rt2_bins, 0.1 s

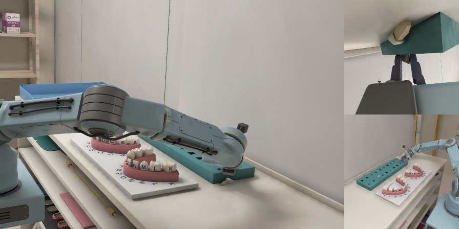R 678 -269 46, 60 59 -54, -70 71 0, 16. Base. Camera -87 -1200 471, 50 84 -23, 87 -50 6

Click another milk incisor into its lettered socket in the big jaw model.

0 128 128 134 128 128 128 255 128 128 128
